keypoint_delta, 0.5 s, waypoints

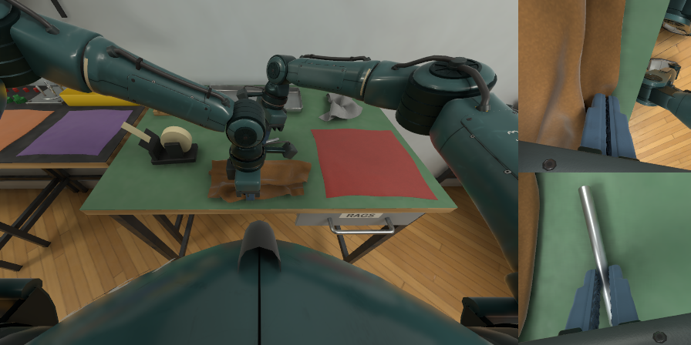R 5 383 450, -24 96 -10, -36 1 93, 11. L -22 389 255, 0 100 0, -1 0 -100, 1. Base. Head 0 50. Camera 1225, 0 77 64, 100 0 0

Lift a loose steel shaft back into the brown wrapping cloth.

R606443457491501520507501501 L494422522509499506509499497 B500500500 E501500
